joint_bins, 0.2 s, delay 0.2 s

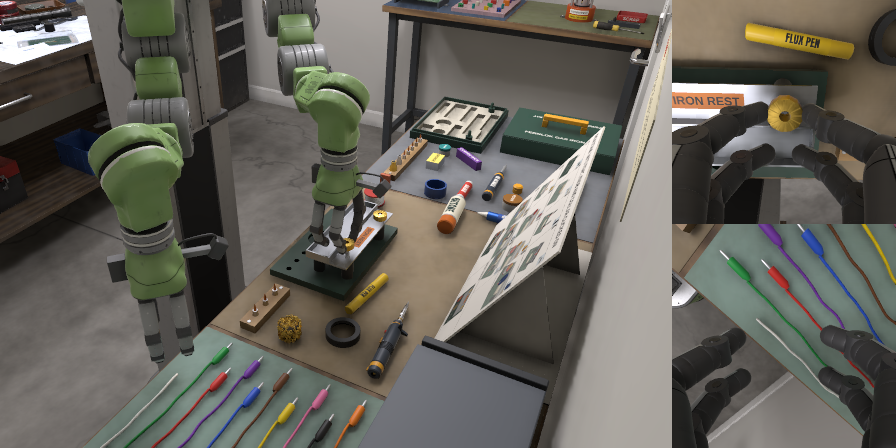R joints 50 -25 70 68 118 150 110, 320 -480 993, 0 0 -100, 75 -66 0, 56, tips 18 -36 147, 18 36 147, -18 36 147, -18 -36 146. L joints -47 -4 56 54 130 134 -92, 386 -132 956, 0 0 -100, 2 -100 0, 22, tips 18 19 147, 18 -18 147, -18 -14 146, -18 15 145. Torso joints 815. Base. Camera 792 -871 1551, -40 73 -56, 87 49 1

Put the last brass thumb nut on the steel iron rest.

128 128 128 128 128 128 128 112 128 128 128 128 128 128 128 128 128 128 128 128 127 129 125 128 128 125 132 13 128 126 128 128 131 127 128 131 127 128 125 127 128 128 128 128
